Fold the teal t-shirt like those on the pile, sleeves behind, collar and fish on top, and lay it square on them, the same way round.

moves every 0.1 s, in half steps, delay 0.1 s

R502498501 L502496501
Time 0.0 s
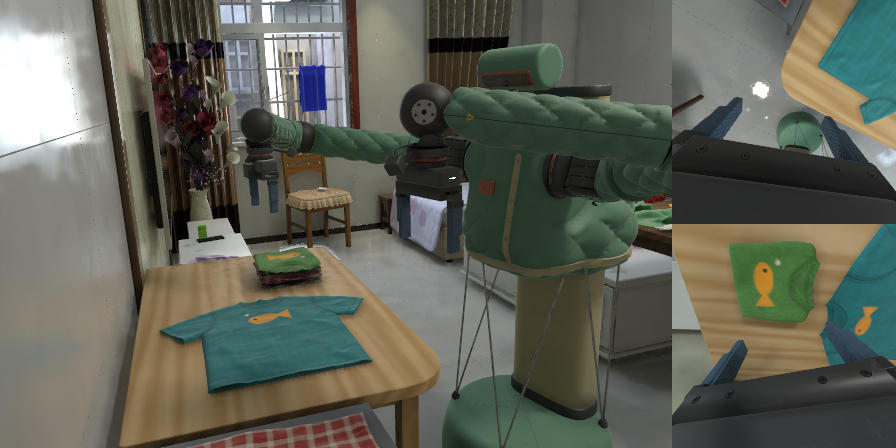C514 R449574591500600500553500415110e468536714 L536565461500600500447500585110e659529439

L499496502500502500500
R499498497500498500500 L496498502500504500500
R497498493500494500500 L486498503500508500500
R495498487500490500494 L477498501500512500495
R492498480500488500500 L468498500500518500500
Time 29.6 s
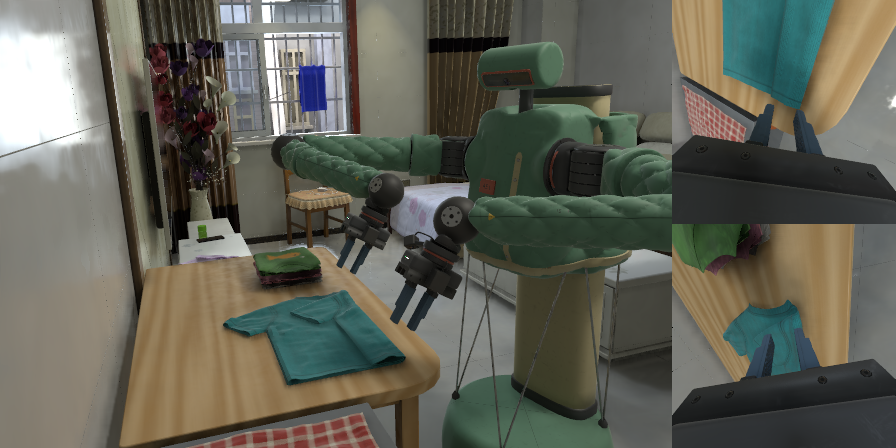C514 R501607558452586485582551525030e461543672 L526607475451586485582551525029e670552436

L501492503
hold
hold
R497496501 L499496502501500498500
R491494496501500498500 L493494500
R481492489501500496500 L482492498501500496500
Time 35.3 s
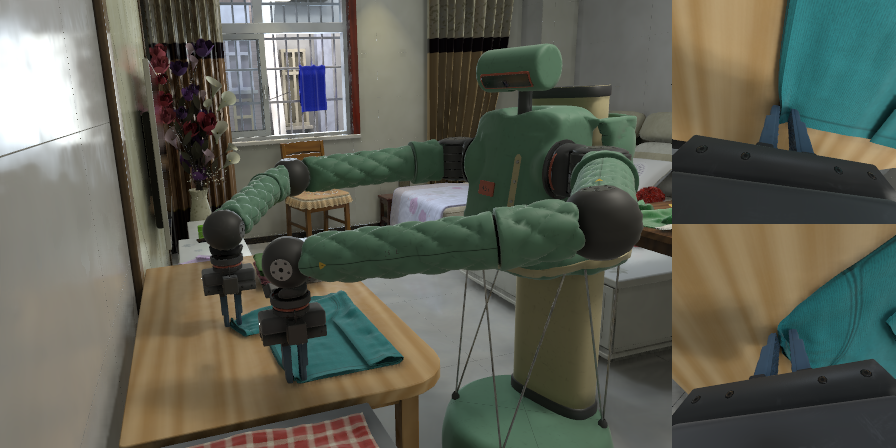C514 R437624521500600500596500530015e464559645 L477624460500600500596500529013e603553449

R507502505 L507502505
R507502505500500500497 L508502503500500500497
R507502505
R507502505500500500495 L506502502
L507502505
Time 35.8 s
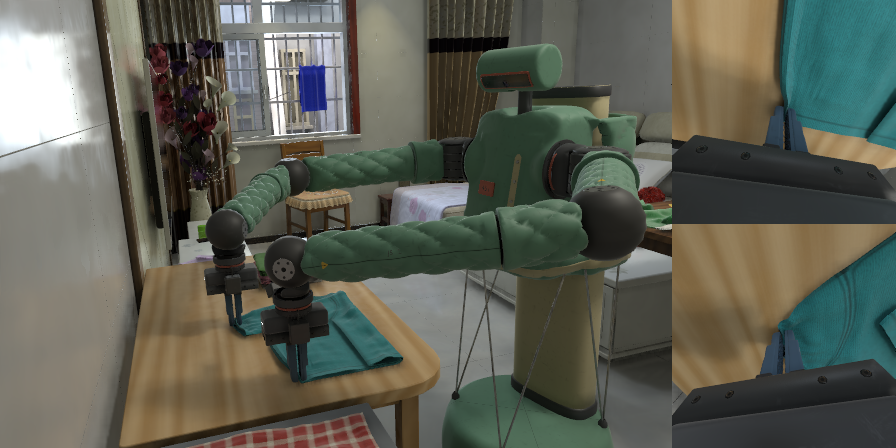C514 R438624521500600500595500530005e464559646 L478624460500600500596500529004e604553449

R505502503 L507502505
R505502503
R504502505
hold
hold
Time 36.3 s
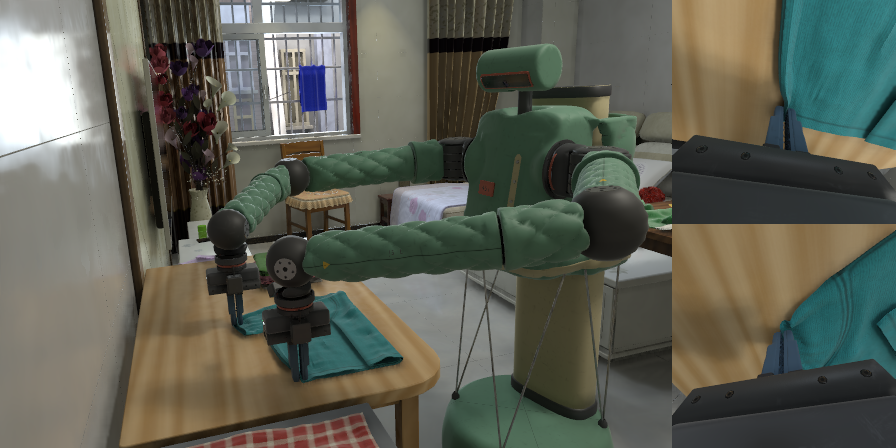C514 R439624522500600500595500530003e464559646 L479624460500600500596500529004e604553448

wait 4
R502500504 L503500502
R502496504
R502490504499500502500 L503498502499500502500
R505482503 L503494502
R508472506499500502500 L506490502501500503500
R510466507498500503500 L505486503499500504500
R513462506e501486496 L505484503
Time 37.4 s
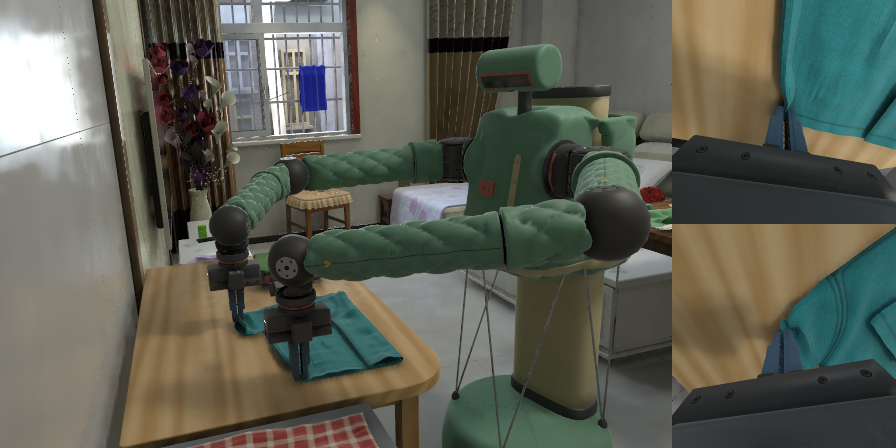C514 R440622522499600500595501530003e464558647 L479624460499600500596501529004e606553448

R517458507499500504500 L505482506498500503500
R520456506498500506500 L507482505498500506500
R523460509498500506500 L508482503497500508500
R528458512496502509500 L511482502496500509500
R534460514497500512500 L509482504497500512500
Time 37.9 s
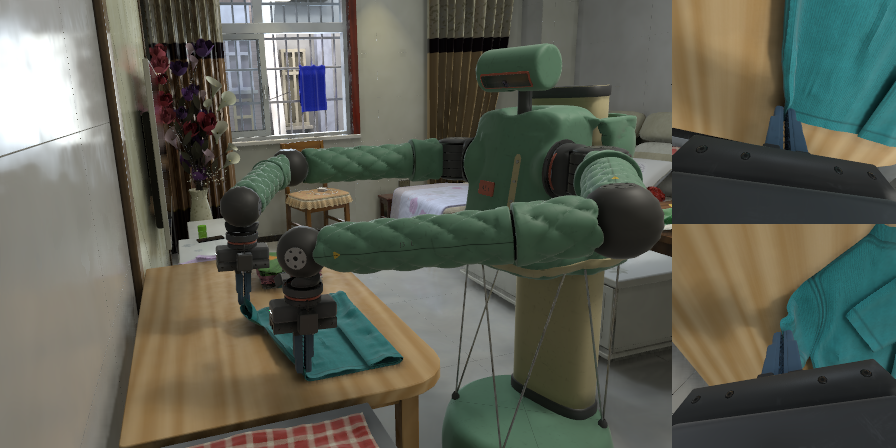C514 R444612523494600498595506530003e463552651 L480620461494600498595506529004e610552446

R539460514495500514500 L511482505497500515500
R543464515495500514500e500478507 L513482506496500517500e520498492
R545472516496500517500e499482509 L514486507494500515500e521500495
R545480516496500517500e500488507 L514486507494500515500
R547484516495500514500 L514490507495500514500
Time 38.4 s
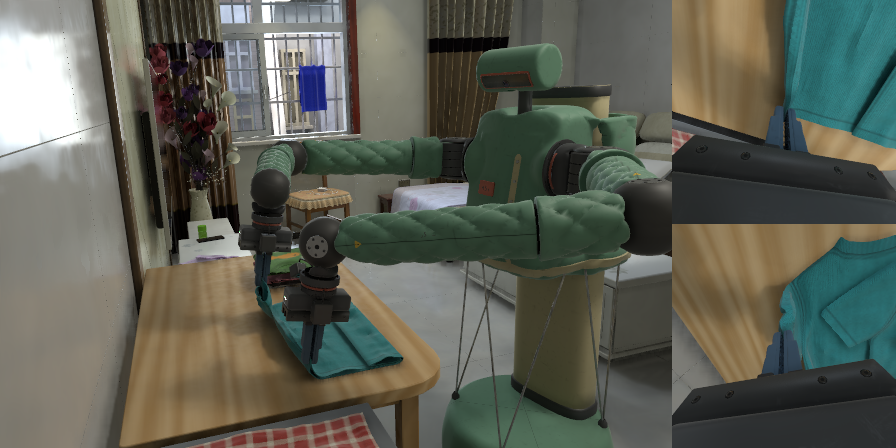C514 R455603527480598494593521529002e462544657 L484616462480598494594521529004e620550442

R549488517495500514500 L515490506496500517500
R552490519494500515500 L515492506496500517500
R552492519496500517500 L517492507496500517500
R551496518496500517500 L516492509494500515500
R552500516494500515500 L517496507494500515500
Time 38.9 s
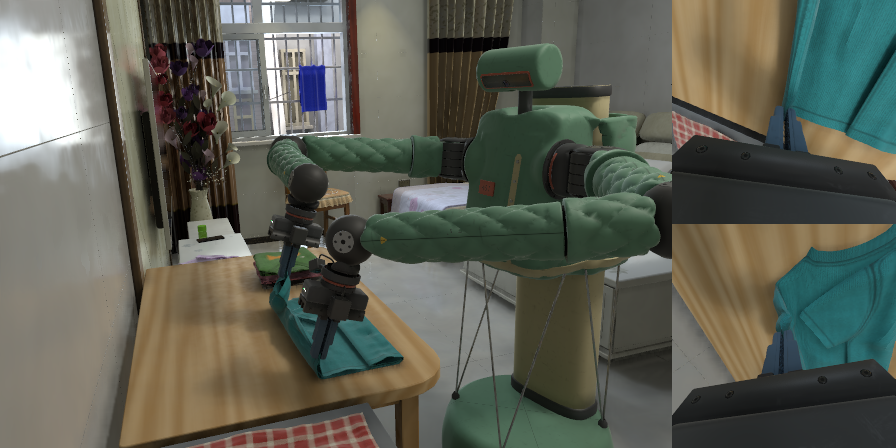C514 R467600530468594490590534528002e462542660 L487615463468594490590534528004e628551440

R551508518494500515500e501500491 L517498507496500517500
R551516518496500517500 L515500506495500518500
R551520518496500517500 L515502506495500518500
R547524516494500515500 L514504507494500515500
R540526516494500515500 L514504507495500514500
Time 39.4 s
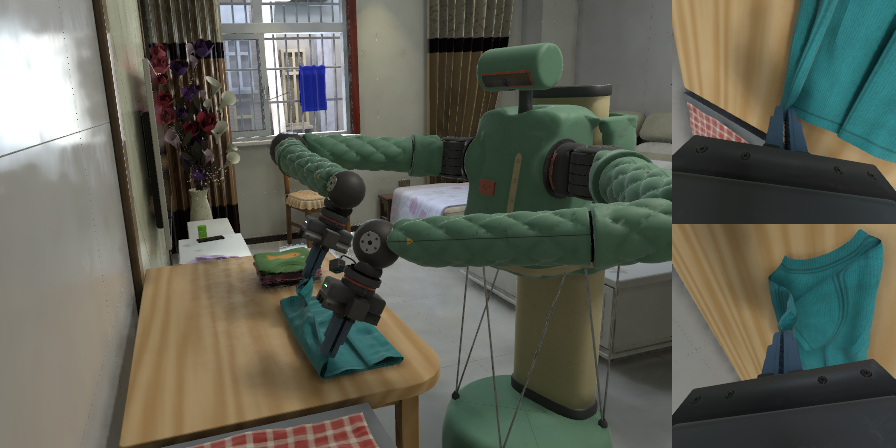C514 R480603534454588486584548526002e462541660 L491615464454588486584548526004e638554438

R536528515495500514500 L512502508495500514500
R534528514497500512500 L513504506495500514500
R532528510497500512500e503514475 L511506505497500512500
R526526508497500512500 L509506504498500511500
R520524509498500511500 L507504505498500511500
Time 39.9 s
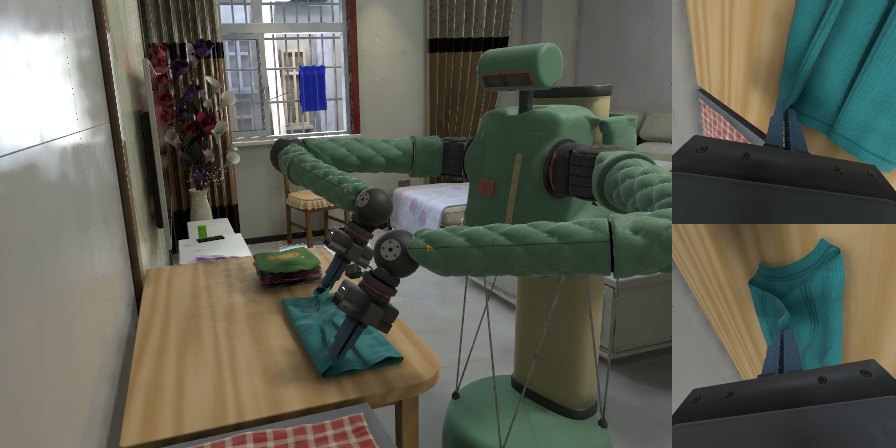C514 R489611537444581483577559524002e462544656 L494617465444581483577559524004e645557437

R514520507498500506500 L505502506497500508500e503506499
R511516505498500503500 L504502505497500505500
R507510505498500503500 L503500502498500503500
R505504503
R503500502
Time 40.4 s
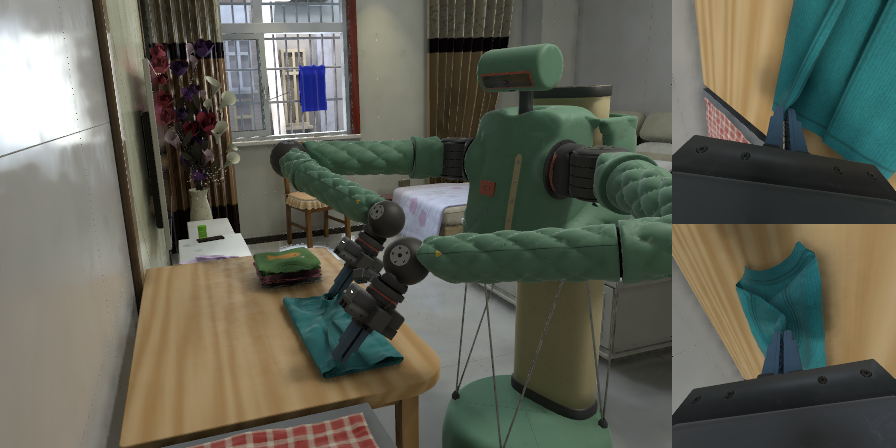C514 R493617538439577481574564523002e463547654 L496619465439577481573564523004e648558437

hold
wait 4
R502498504 L503498502
R505500503 L507498505
R505502503 L508498506
R505500503499500502519 L508496506500500500518
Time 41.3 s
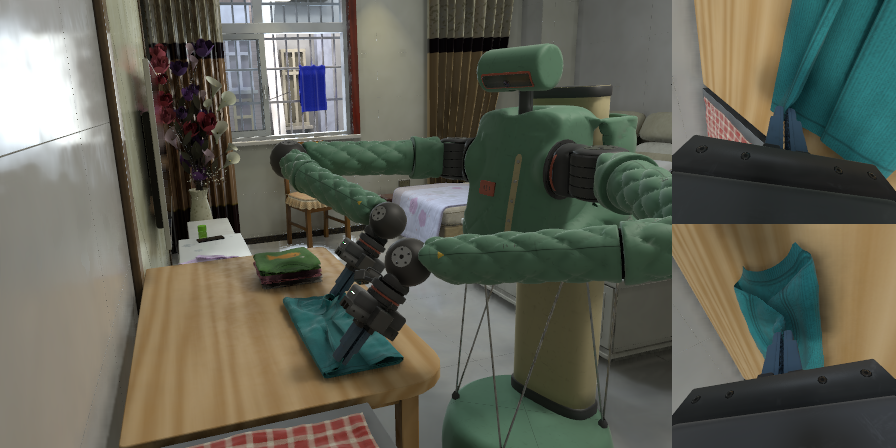C514 R493617538439577481573564523002e463547654 L496619465439577481573564523004e649559437

R505498503 L508496503
L505496503
hold
R501496503 L501496503
hold
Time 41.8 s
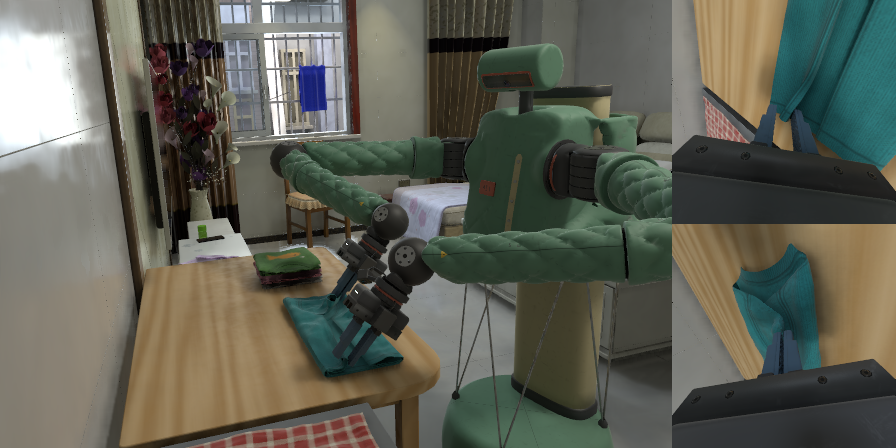C514 R494618539438576481573565522002e463548653 L498619466439577481573564523022e650559436

hold
hold
hold
hold
R509494504 L507492505
R519488508500500500504 L516488509500500500503
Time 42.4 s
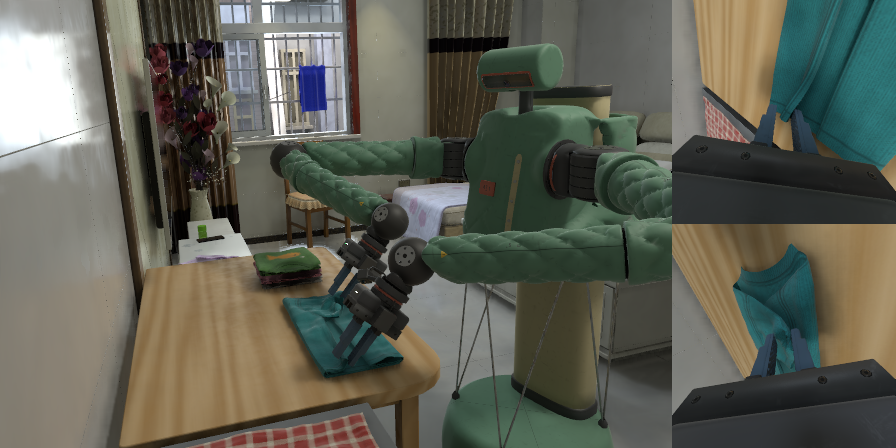C514 R494618539438576481573565522021e463548653 L498619466439577481573564523022e650559436

R530478513 L526480511
R534470514501500498504e503486488 L533476513500500500506
R527468506503498495500 L531472512502498497500
R516466499507496490500 L528470509505496493500
R507466497507496486500 L522470510507496490500
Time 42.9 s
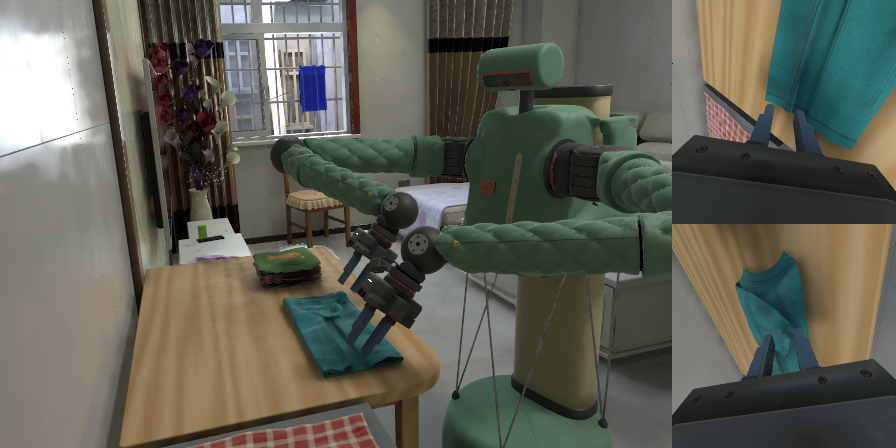C514 R501612540440578481574563524028e463544652 L505614468440578482574563524028e655557436

R505462496509494484505 L520470509507494486505
R505462496509494484500 L519470508509494484500
R506462495509494484500 L514468507509494487500
R505470496506496487500 L511476505507494490500
R504480498506496492500 L505484503505496493500
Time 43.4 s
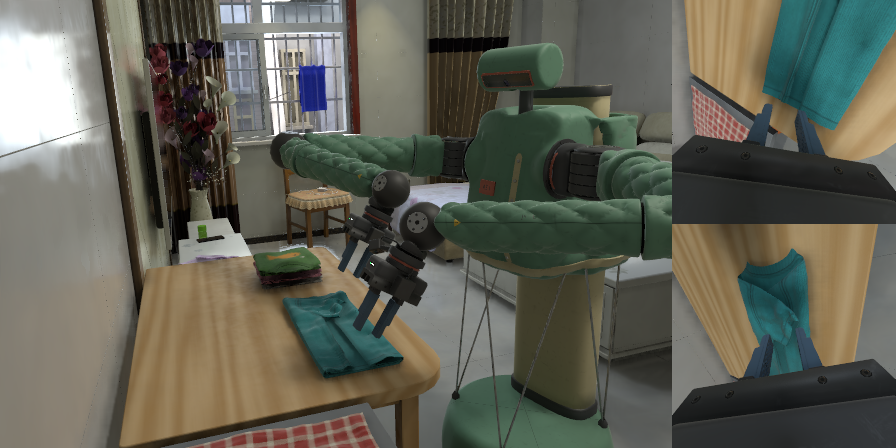C514 R502603539453587485581550532033e463540653 L509607469450585485579552532033e656553436

hold
L501494503
R501496503
R501496503
hold
